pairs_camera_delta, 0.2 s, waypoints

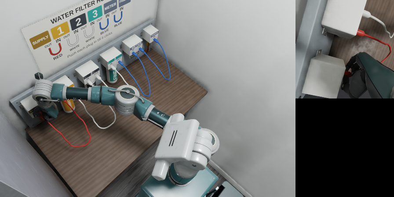R -499 82 1042, -75 55 37, 53 15 84, 0, tips 13 36 105, 18 58 108, 7 45 62, -10 43 55, -22 42 50. Base. Camera 1916, 9 -55 -83

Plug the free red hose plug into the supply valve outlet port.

position x=-3 y=-5 z=+2 rotation rx=+0.2 ry=-0.2 rz=+0.2 grip=-1 thumb thumb_x=+9 thumb_y=+23 thumb_z=-16 index index_x=+6 index_y=-25 index_z=-19 middle middle_x=+0 middle_y=-1 middle_z=+0 ring ring_x=+0 ring_y=+0 ring_z=+0 little little_x=+0 little_y=+0 little_z=+0 | base forward=+0 left=+0 turn_left=+0.0
